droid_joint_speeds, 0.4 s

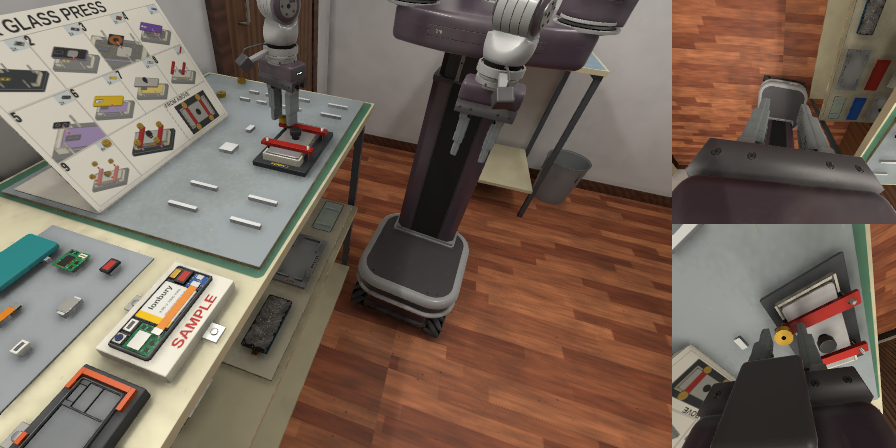R joints 27 33 38 89 0 20 164, 397 -359 905, 0 0 -100, 18 98 0, 36. L joints -21 31 28 97 1 24 -160, 412 53 949, -1 -1 -100, 0 -100 1, 40. Torso joints 796. Base. Camera 1019 48 1253, -68 -28 -68, -43 90 6

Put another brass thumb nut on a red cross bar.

[0.01, -0.09, -0.01, 0.06, -0.01, 0.03, -0.05, 0.62, 0.00, 0.00, 0.00, 0.00, 0.00, 0.00, 0.00, 0.58, 0.000, 0.000, 0.000, 0.000]
